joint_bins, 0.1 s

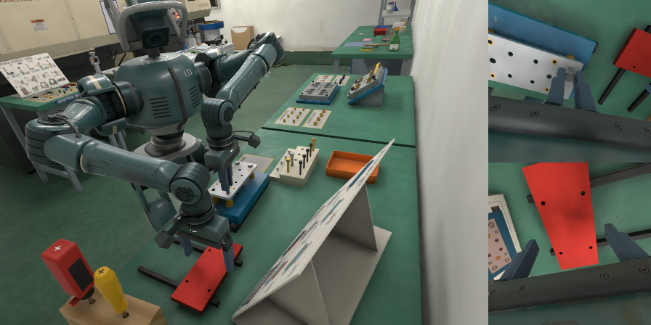R joints 99 32 -113 72 -76 76 -76, 564 -217 65, -1 1 -100, -92 -38 0, 100. L joints 111 0 -113 82 -64 73 101, 442 -59 125, -1 0 -100, 47 -88 0, 15. Torso joints 354. Base. Camera 963 -400 565, -67 53 -52, 65 75 -9

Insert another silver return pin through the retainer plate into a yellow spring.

128 128 128 128 128 128 128 231 126 128 127 128 127 126 128 18 128 128 128 128
